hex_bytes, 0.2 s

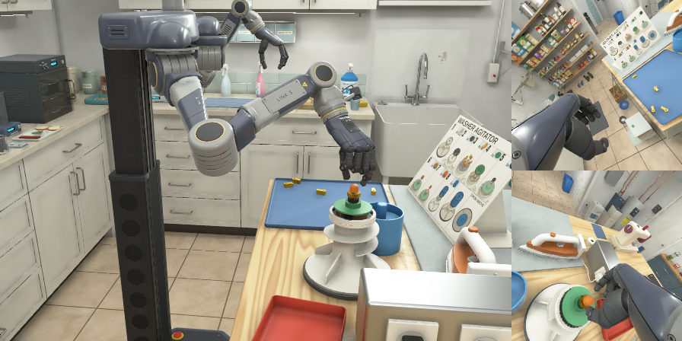R 225 378 1005, 0 100 0, 62 0 -78, 19, tips 15 23 124, 15 70 125, 6 43 74, -10 40 66, -21 39 59. L 62 229 1784, 0 100 0, -99 0 11, 40, tips 15 -19 124, 21 -74 125, 4 -75 125, -12 -75 122, -27 -77 109. Base. Camera 635, 0 34 94, 100 0 0

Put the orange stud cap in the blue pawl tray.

7FC7F4847800800800CD980080080080080080080080080080080080080080080080080080080080080094E800800800800800800800800800800800800800800800800800800
